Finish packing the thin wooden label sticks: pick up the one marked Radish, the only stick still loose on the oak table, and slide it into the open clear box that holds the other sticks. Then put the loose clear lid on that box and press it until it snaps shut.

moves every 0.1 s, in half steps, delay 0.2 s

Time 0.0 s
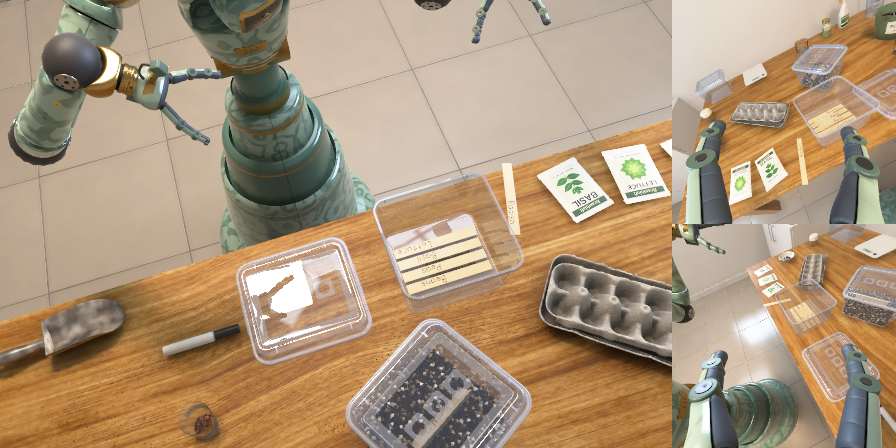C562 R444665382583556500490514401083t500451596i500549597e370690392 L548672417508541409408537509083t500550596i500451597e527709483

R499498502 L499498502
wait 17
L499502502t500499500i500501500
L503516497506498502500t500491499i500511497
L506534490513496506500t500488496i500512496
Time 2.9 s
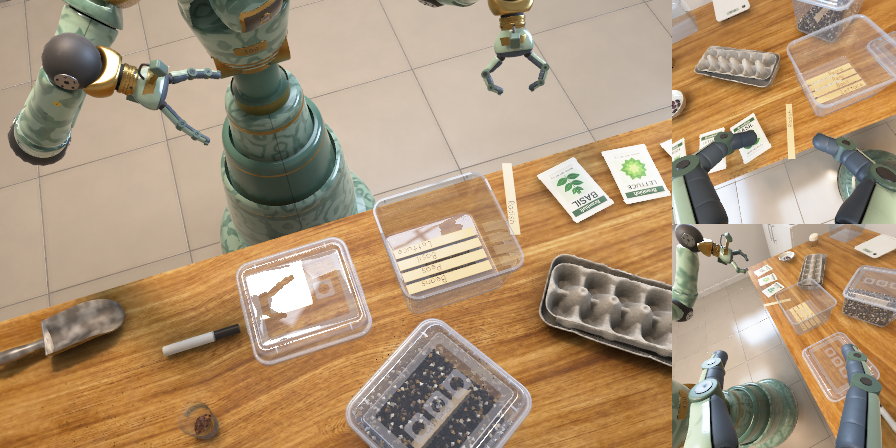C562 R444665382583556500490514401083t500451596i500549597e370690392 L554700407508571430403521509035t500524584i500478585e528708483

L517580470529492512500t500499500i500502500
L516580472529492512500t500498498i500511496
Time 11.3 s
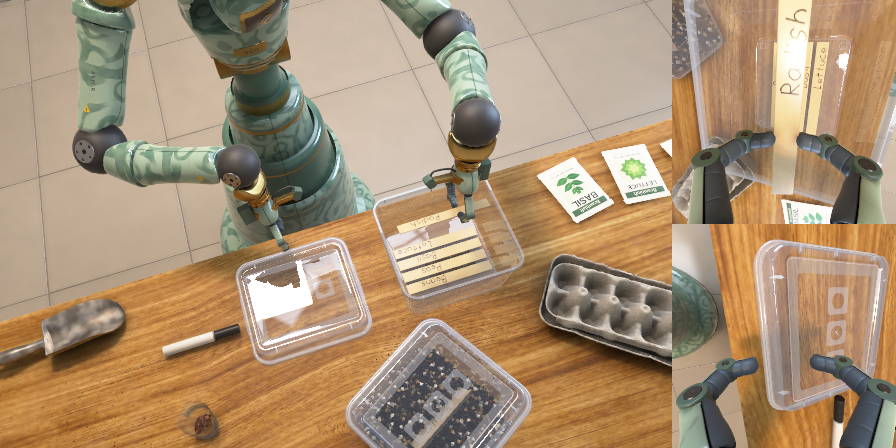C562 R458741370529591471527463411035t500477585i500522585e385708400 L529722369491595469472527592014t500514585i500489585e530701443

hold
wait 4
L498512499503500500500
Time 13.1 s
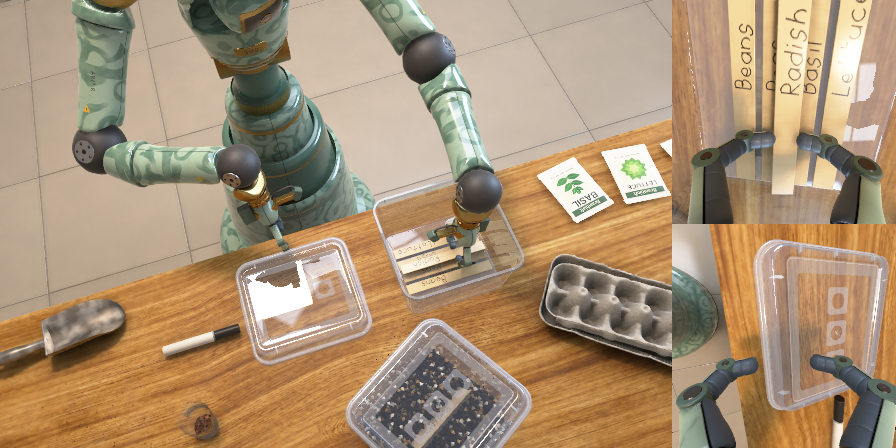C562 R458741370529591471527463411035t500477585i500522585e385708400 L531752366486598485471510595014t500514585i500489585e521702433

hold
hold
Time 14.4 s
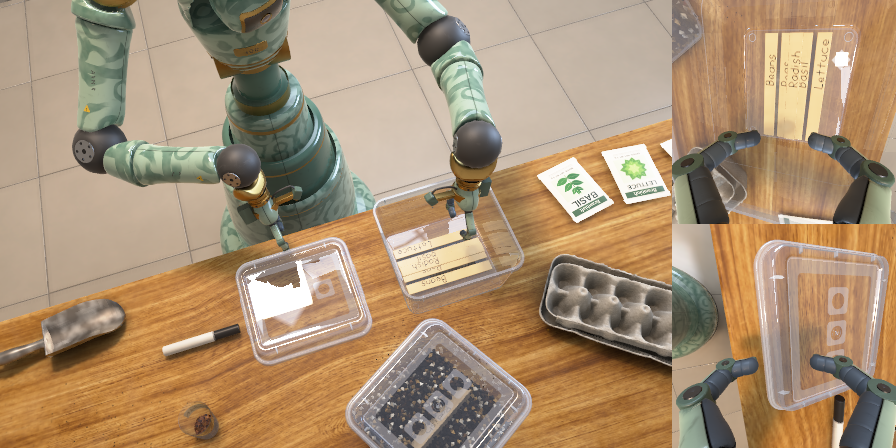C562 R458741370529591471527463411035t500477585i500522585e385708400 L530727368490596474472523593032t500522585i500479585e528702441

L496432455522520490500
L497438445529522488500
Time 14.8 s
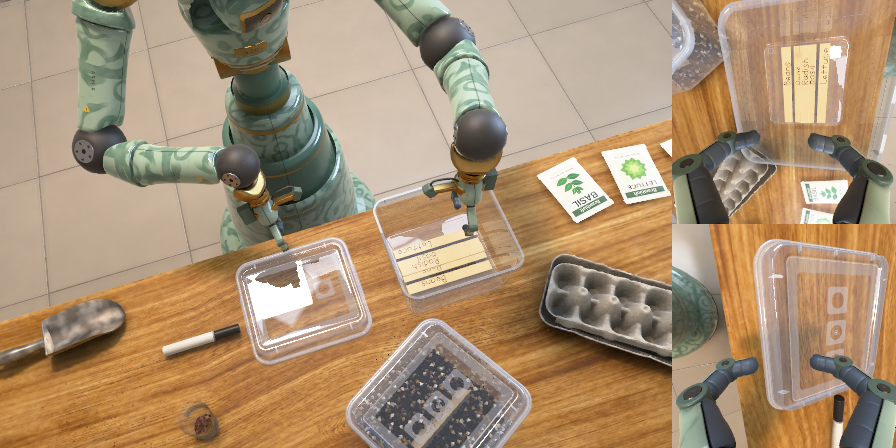C562 R458740370529591471527463411035t500477585i500522585e385708399 L529711360494599484484515598032t500522584i500479585e528691429

L496464471514512493500
L499480486508506496500
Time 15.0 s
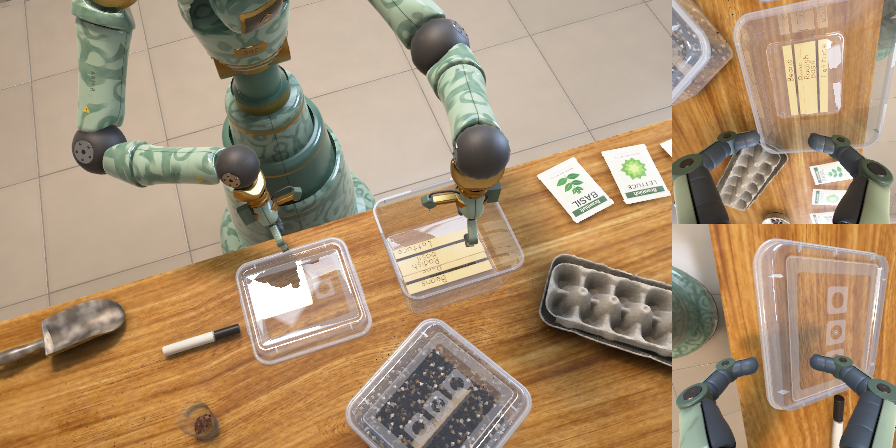C562 R458740370529591471527463411035t500477585i500522585e385708400 L529705354498600495493505600032t500522584i500479585e523682419

hold
hold
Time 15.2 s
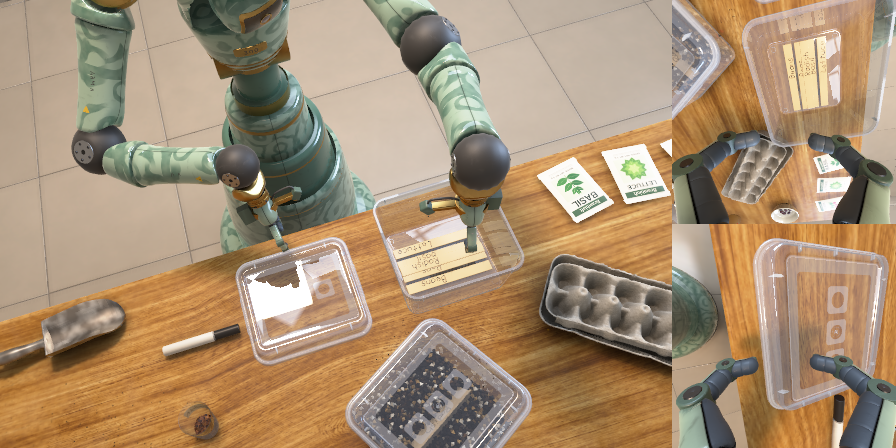C562 R458740370529591471527463411035t500477585i500522585e385708400 L529702351500600499496501600032t500522584i500479585e519674414

hold
hold
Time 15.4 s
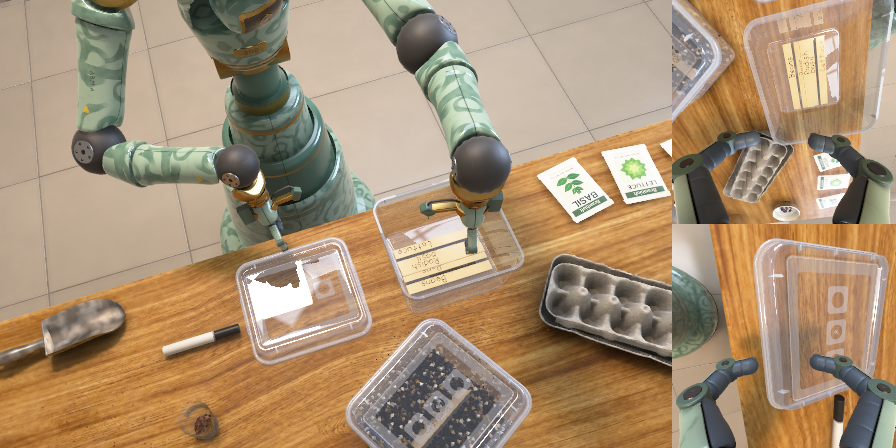C562 R458740370529591471527463411035t500477585i500522585e385708400 L529701351500600500497500600032t500522584i500479585e518672412

hold
L498498506
hold
L498500506
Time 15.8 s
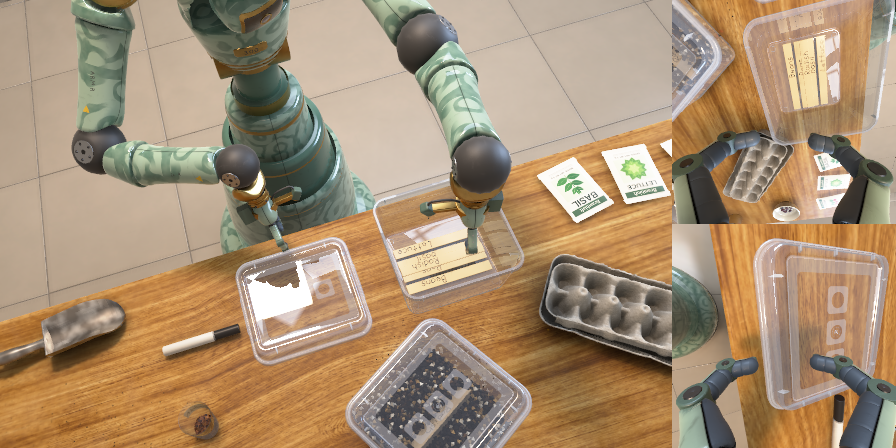C562 R458740370529591471527463411035t500477585i500522585e385708400 L529702351500600500497500600032t500522584i500479585e518672412

hold
L499498504
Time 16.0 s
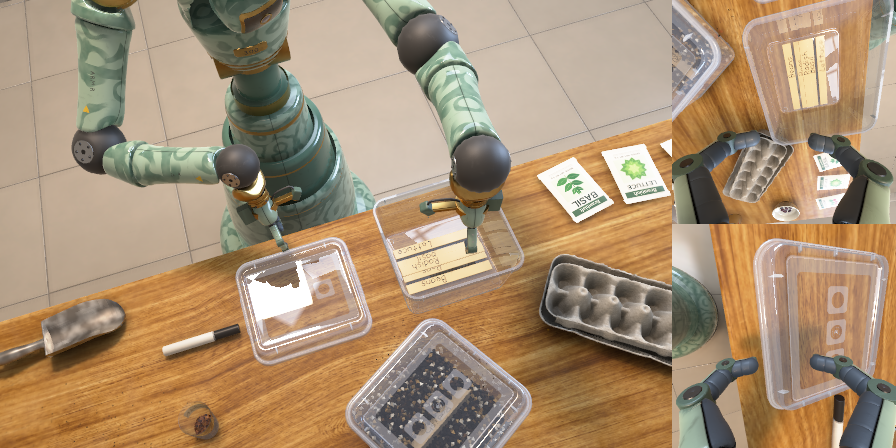C562 R458740370529591471527463411035t500477585i500522585e385708400 L529702351500600500497500600032t500522584i500479585e518672412

hold
R499506502
R500518500
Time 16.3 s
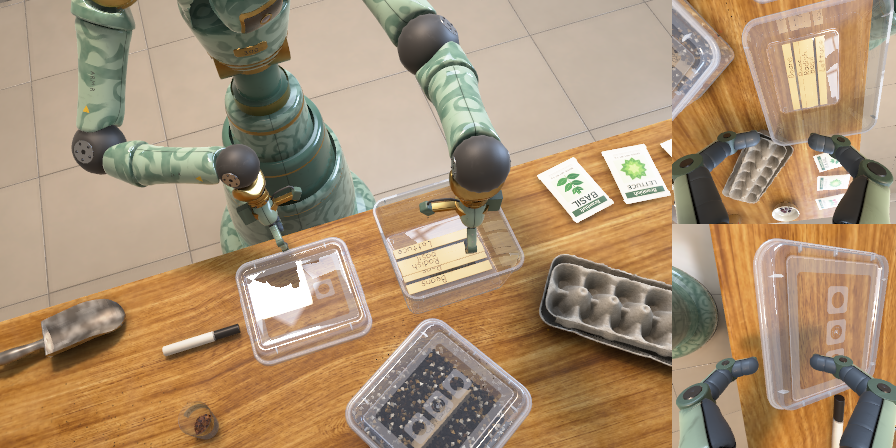C562 R458740370529591471527463411035t500477585i500522585e385708400 L529702351500600500497500600032t500522584i500479585e518673412

R503532497
R502546494
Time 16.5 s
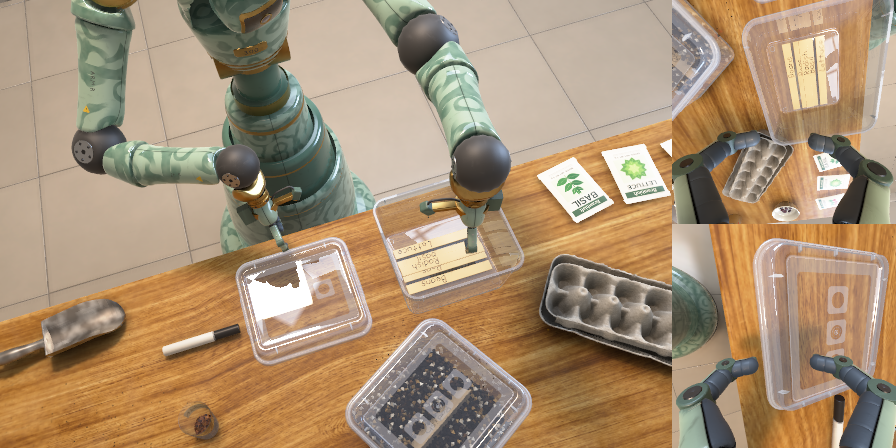C562 R458741370529591471527463411035t500477585i500522585e385708400 L529702351500600500497500600032t500522584i500479585e518673412

R500546494
R500530497
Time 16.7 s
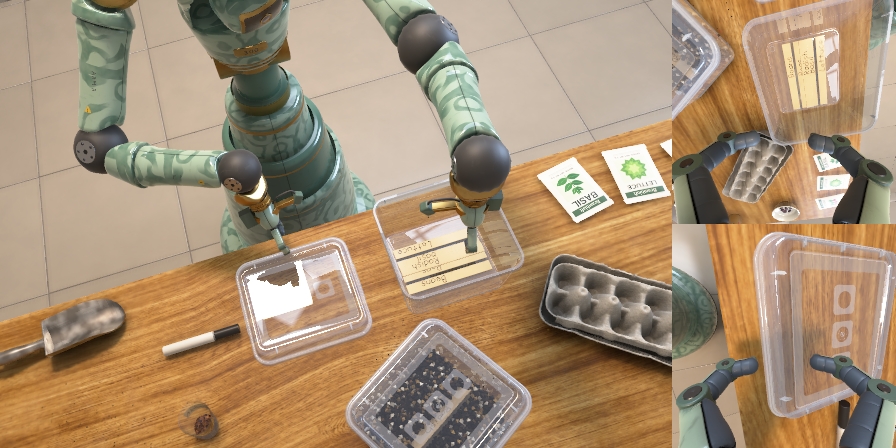C562 R458744369529591471527463411035t500477585i500522585e386709400 L529702351500600500497500600032t500522584i500479585e518673412

R500516500
R500510500
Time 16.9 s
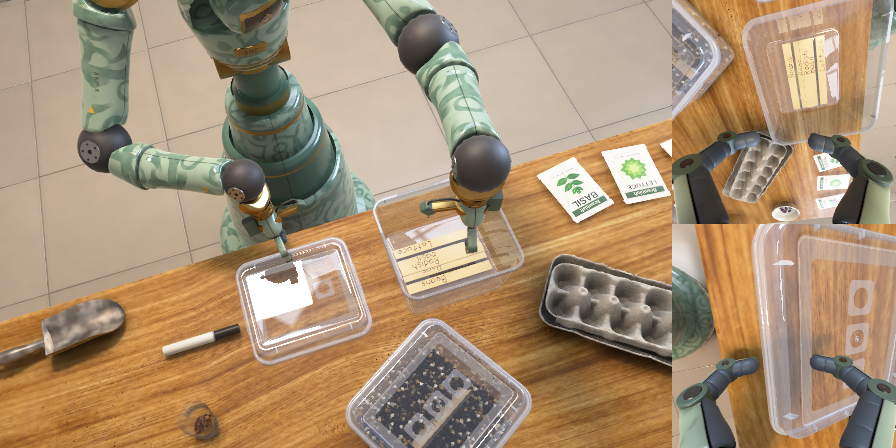C562 R459750369529591471527464411035t500477585i500522585e386710402 L529702351500600500497500600032t500522584i500479585e518673412

hold
R500500503
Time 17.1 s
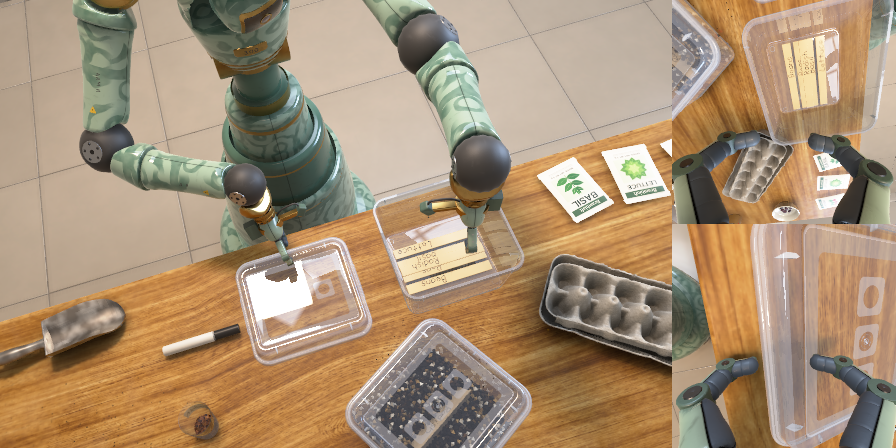C562 R459752368529591471527463411035t500477585i500522585e387710402 L529702351500600500497500600032t500522584i500479585e518673412

hold
hold
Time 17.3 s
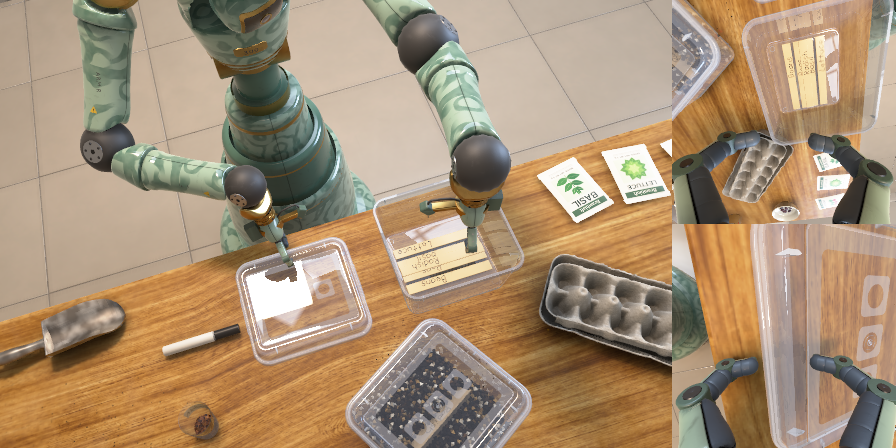C562 R459752368529591471527463411034t500477584i500522585e387711402 L529702351500600500497500600032t500522584i500479585e518673412

R499500502t500503500i500495500
hold
Rt500503500i500495500
Rt500503500i500495500
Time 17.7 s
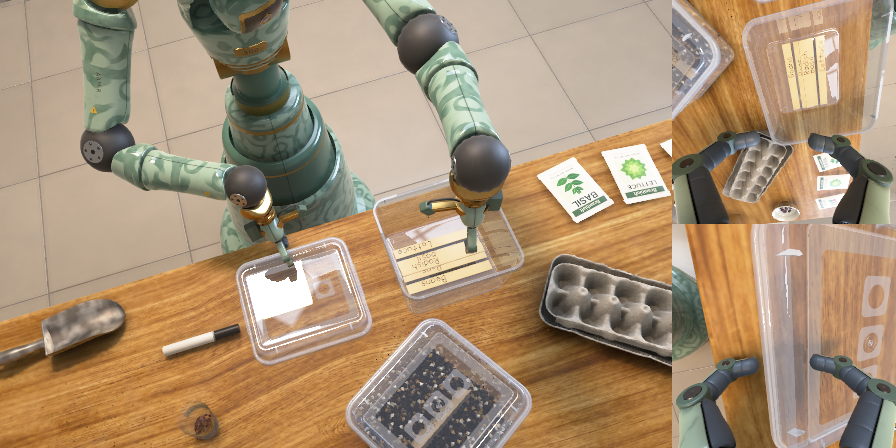C562 R459753368529591471528464411033t500478584i500522585e387711402 L529702351500600500497500600032t500522584i500479585e518673412

Ri500499500
Rt500503500i500501500
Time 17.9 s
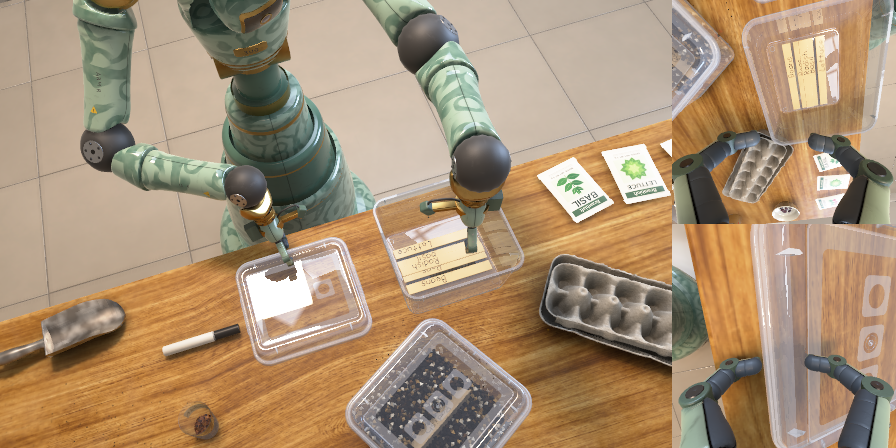C562 R459753368529591471527464411028t500480584i500518585e387711402 L529702351500600500497500600032t500522584i500479585e518673412

Rt500501499i500494498
Rt500505497i500487494
Rt500508495i500482490
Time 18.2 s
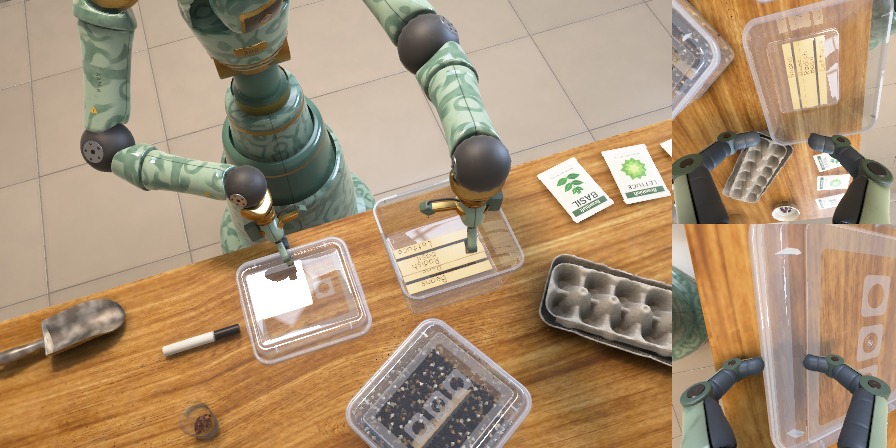C562 R459753368529591471527463411026t500482585i500518585e387711402 L529702351500600500497500600032t500522584i500479585e518673412

Ri500484491
Rt500511495i500483491
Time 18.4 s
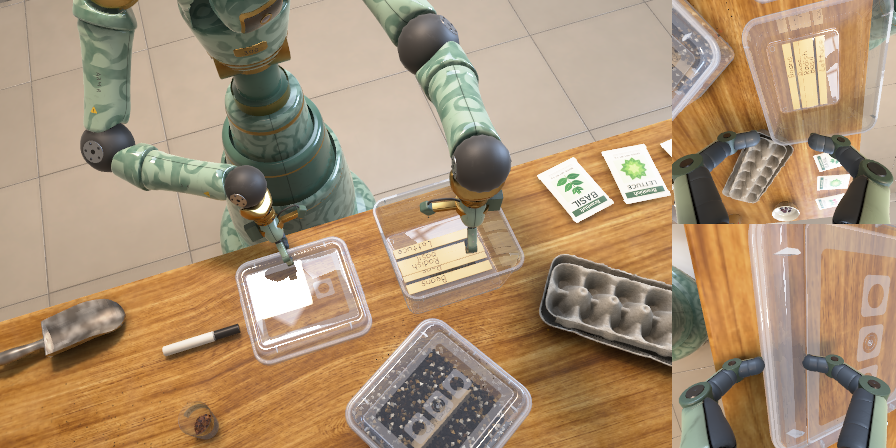C562 R459753368529591471527463411025t500481584i500517585e387711402 L529702351500600500497500600032t500522584i500479585e518673412

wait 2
R499496502
R499492502 L499498504
R500484503 L506498508
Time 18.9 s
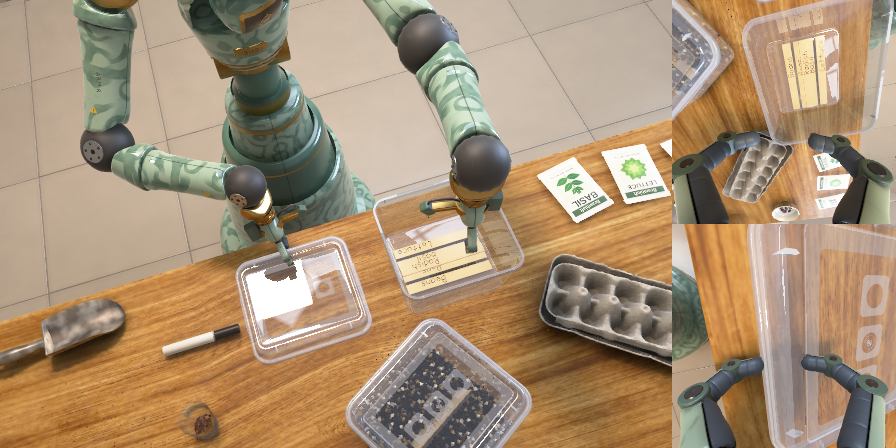C562 R459753368529591471527463411025t500481584i500517585e387711402 L529702351500600500497500600032t500522584i500479585e518673412

R500474503 L514500512
R499446502 L521500518
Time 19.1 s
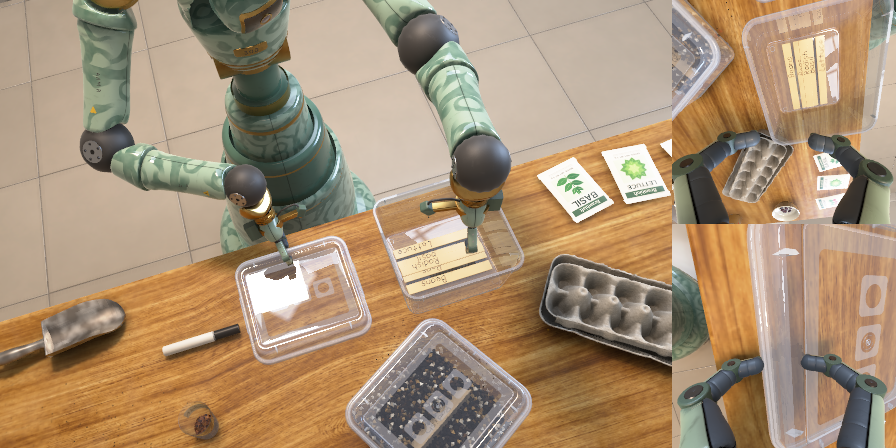C562 R459752368529591471527464411025t500481585i500516585e387711402 L529702351500600500497500600032t500522584i500479585e518673412

R500414500 L529500522
R500400503 L535500524
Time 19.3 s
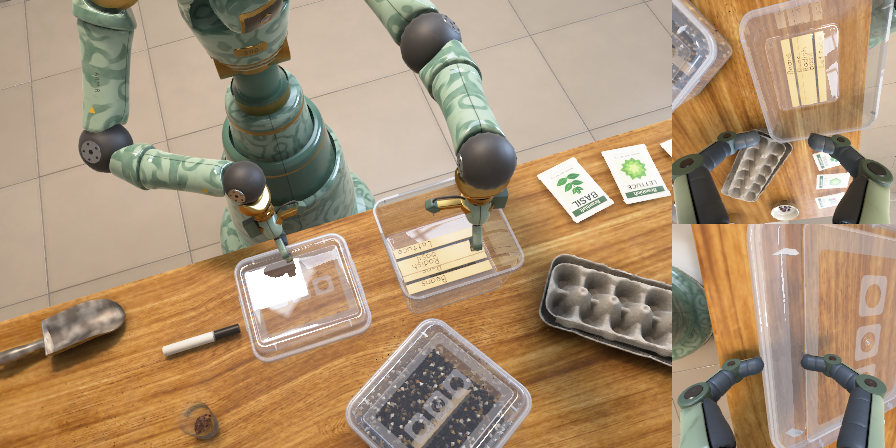C562 R459748368529591471527464411025t500481585i500516585e387710402 L531702353500600500497500600032t500522584i500479585e519673413

R502398501e508468465 L535500524
R513400506e524468462 L533500523
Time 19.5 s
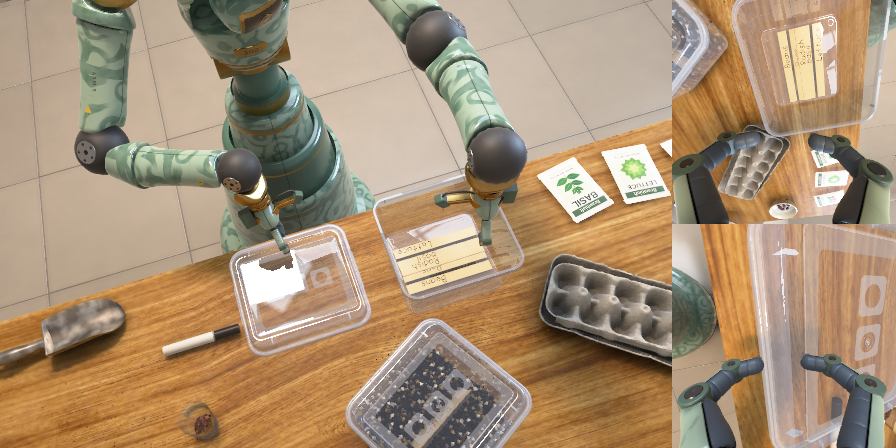C562 R459738368529591471527463411025t500481585i500516585e386708399 L535702355500600500497500600032t500522584i500479585e521673415

R531408510e545472465 L533500523
R557430516e568480471 L533500523
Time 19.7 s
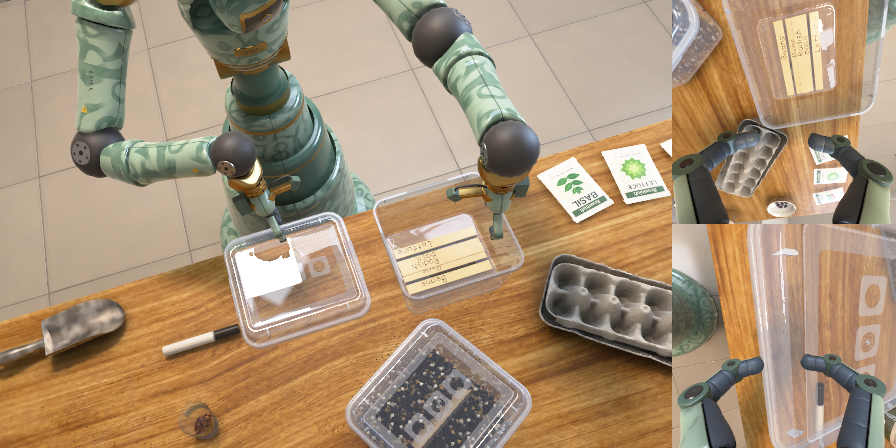C562 R459727368529591471527463411025t500481585i500516585e387705396 L539702357500600500497500600032t500522584i500479585e523674417

R579454521e588484479 L533500523
R590476526 L533500523
